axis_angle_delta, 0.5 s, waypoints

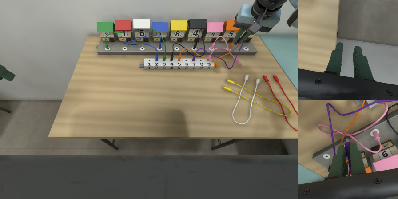R 675 -359 121, 25 -10 -96, 32 95 -1, 10. L 435 391 183, 8 -1 -100, 8 100 0, 20. Base. Head 0 60. Camera 214 0 441, 50 0 -87, 0 -100 0

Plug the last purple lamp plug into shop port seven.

right position: 4.1 -10.5 0.0; rotation: -0.15 -0.78 0.61 24.1; gripper: 0.0
left position: 0.0 0.0 0.0
base: 0.0 0.0 0.0
head: -0.2 -0.1
